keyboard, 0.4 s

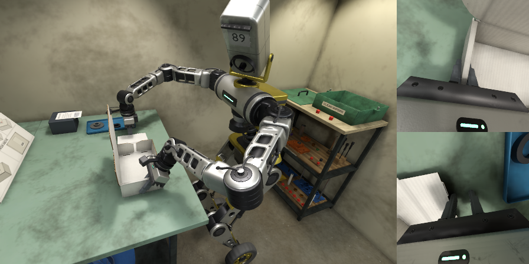R -317 582 884, 0 100 0, -37 0 93, 29. L -167 575 519, -56 81 -16, -38 -8 92, 9. Base. Camera 599, 4 52 85, 100 -7 0

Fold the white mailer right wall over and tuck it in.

R> d3 r14 s10 k8 l3 L> w1 k4 l1 x9
